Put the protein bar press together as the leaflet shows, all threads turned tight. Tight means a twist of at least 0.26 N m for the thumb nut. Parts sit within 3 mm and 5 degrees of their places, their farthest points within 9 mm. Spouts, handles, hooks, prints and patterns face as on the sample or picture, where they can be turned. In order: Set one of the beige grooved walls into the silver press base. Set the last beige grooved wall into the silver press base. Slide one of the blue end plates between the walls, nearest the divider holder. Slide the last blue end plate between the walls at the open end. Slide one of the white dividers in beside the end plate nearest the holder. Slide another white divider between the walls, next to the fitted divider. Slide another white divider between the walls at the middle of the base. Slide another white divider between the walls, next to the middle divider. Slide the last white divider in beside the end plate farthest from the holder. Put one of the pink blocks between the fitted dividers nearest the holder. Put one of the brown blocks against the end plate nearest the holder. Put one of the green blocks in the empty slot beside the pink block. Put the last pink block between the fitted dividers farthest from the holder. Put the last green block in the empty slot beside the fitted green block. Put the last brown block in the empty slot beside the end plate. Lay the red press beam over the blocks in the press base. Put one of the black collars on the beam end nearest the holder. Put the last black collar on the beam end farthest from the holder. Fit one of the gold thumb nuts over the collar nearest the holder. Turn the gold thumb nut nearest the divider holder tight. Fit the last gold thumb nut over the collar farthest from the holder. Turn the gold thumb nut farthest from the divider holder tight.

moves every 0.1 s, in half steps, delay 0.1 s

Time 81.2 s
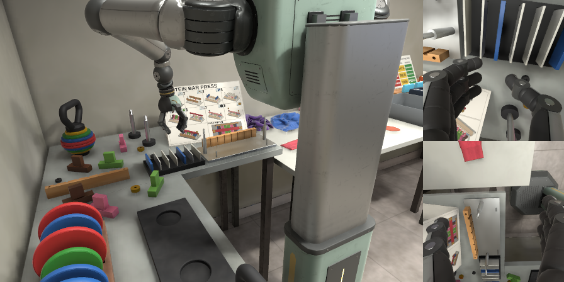C523 R583571556500600500545500411126t500425645i523574647m500574647r477574647e649473534 L457601523507600505410508458032t500526645i523476646m500476647r477475647e429492460

L443504459500536500500
L440504457500536502500e477510462
L439504459500536502500
L441506459500536500500e479512461
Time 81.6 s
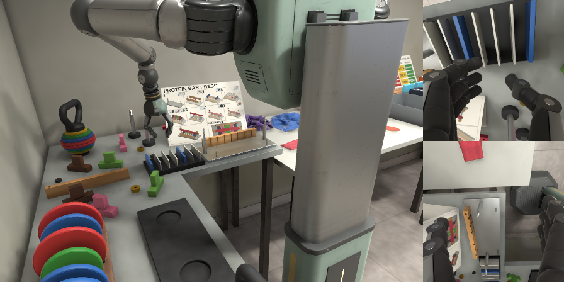C523 R583571556500600500545500411126t500425645i523574647m500574647r477574647e649473534 L444602515508600502402508484032t500526645i523476646m500476647r477475647e424492451

L442506457500538500500e481512461
L440506455500538502500e485510465
L440506457500536502500e485512465
L440508455500536502500e488510470
